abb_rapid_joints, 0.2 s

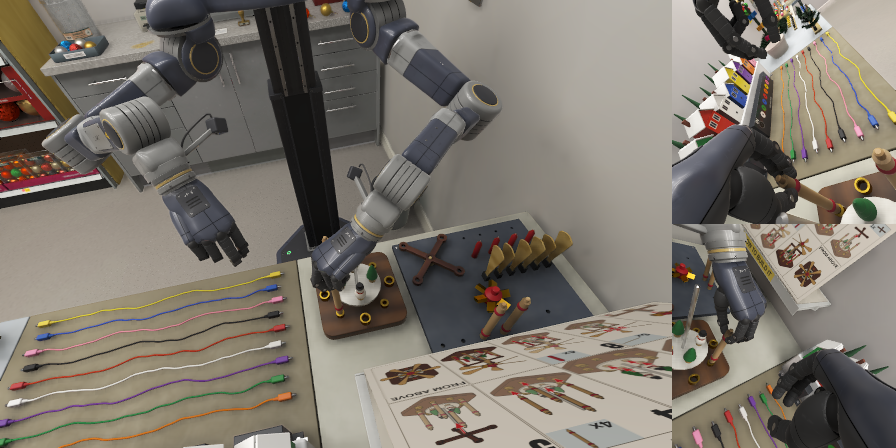R joints 54 76 -71 103 71 -75 14, 513 -172 268, 0 0 -100, 86 51 0, 17, tips 15 31 124, 24 63 126, 6 63 125, -10 40 66, -21 39 60. L joints 25 67 -76 73 87 -58 -37, 556 -9 167, 7 -10 -99, -26 96 -11, 7, tips 14 -36 124, 23 -57 125, 7 -57 125, -10 -43 56, -22 -42 51. Torso joints 618. Base. Camera 883 -16 708, -65 5 -76, 19 98 -9
T_ROB_R: MoveAbsJ [53.6,75.9,-71.3,103.1,70.6,-74.9,14.3], vmax, fine, tool0;
T_ROB_R: g_MoveTo 16.7;
T_ROB_R: Set_thumb [15.2,31.1,124.3];
T_ROB_R: Set_index [23.8,63.1,125.5];
T_ROB_R: Set_middle [5.7,62.6,124.9];
T_ROB_R: Set_ring [-9.8,40.3,66.0];
T_ROB_R: Set_little [-21.4,38.8,59.5];
T_ROB_L: MoveAbsJ [25.0,67.4,-76.4,72.8,87.2,-57.5,-37.4], vmax, fine, tool0;
T_ROB_L: g_MoveTo 6.8;
T_ROB_L: Set_thumb [14.3,-35.6,123.6];
T_ROB_L: Set_index [23.3,-57.5,124.9];
T_ROB_L: Set_middle [7.0,-57.3,125.4];
T_ROB_L: Set_ring [-10.4,-43.1,55.8];
T_ROB_L: Set_little [-21.8,-41.6,51.2];
Set_torso [618.0];
Set_base [0.0,0.0,0.0];

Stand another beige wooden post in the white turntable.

T_ROB_R: MoveAbsJ [53.5,75.9,-71.3,103.0,70.6,-74.9,14.3], vmax, fine, tool0;
T_ROB_R: g_MoveTo 16.5;
T_ROB_R: Set_thumb [15.3,30.9,124.3];
T_ROB_R: Set_middle [5.7,62.5,124.9];
T_ROB_R: Set_ring [-9.9,40.3,66.1];
T_ROB_R: Set_little [-21.0,39.2,59.5];
T_ROB_L: MoveAbsJ [25.2,66.8,-76.6,72.6,86.9,-57.2,-37.9], vmax, fine, tool0;
T_ROB_L: g_MoveTo 0.0;
T_ROB_L: Set_thumb [16.8,-51.3,118.7];
T_ROB_L: Set_index [21.9,-50.2,122.3];
T_ROB_L: Set_middle [5.0,-46.3,120.4];
T_ROB_L: Set_ring [-10.2,-42.6,55.9];
T_ROB_L: Set_little [-21.2,-41.1,51.5];
Set_base [-0.2,-0.1,0.0];
